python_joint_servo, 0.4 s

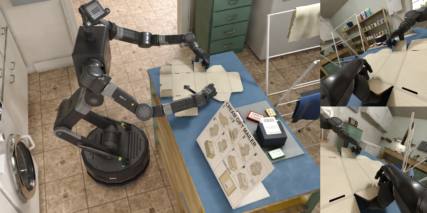R joints 59 24 -43 54 97 -53 -40, 654 -109 22, 5 49 -87, 69 61 38, 25, tips 17 19 106, 16 75 108, 6 43 74, -10 41 66, -21 39 60. L joints 55 20 -30 54 86 -59 -40, 655 116 22, 5 -49 -87, -69 61 -38, 25, tips 17 -19 106, 16 -75 108, 6 -43 74, -10 -40 66, -21 -39 60. Torso joints 281. Base. Camera 402 -1499 1412, -2 68 -73, 100 -2 -4
right.servo_j([1.027, 0.418, -0.743, 0.945, 1.698, -0.922, -0.698])
right.gripper.move(0.025)
right.move_thumb(0.017, 0.019, 0.106)
right.move_index(0.016, 0.075, 0.108)
right.move_middle(0.006, 0.043, 0.074)
right.move_ring(-0.010, 0.041, 0.066)
right.move_little(-0.021, 0.039, 0.060)
left.servo_j([0.967, 0.352, -0.524, 0.944, 1.507, -1.028, -0.694])
left.gripper.move(0.025)
left.move_thumb(0.017, -0.019, 0.106)
left.move_index(0.016, -0.075, 0.108)
left.move_middle(0.006, -0.043, 0.074)
left.move_ring(-0.010, -0.040, 0.066)
left.move_little(-0.021, -0.039, 0.060)
torso.move(0.281)
base.move(0.000, 0.000, 0.000)

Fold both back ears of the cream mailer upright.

right.servo_j([0.998, 0.391, -0.687, 0.941, 1.759, -0.911, -0.728])
right.move_thumb(0.018, 0.019, 0.106)
right.move_middle(0.006, 0.044, 0.074)
right.move_ring(-0.010, 0.040, 0.066)
right.move_little(-0.021, 0.039, 0.059)
left.servo_j([0.948, 0.319, -0.474, 0.933, 1.571, -1.018, -0.716])
left.gripper.move(0.024)
left.move_thumb(0.019, -0.019, 0.106)
left.move_index(0.016, -0.074, 0.107)
left.move_ring(-0.009, -0.040, 0.066)
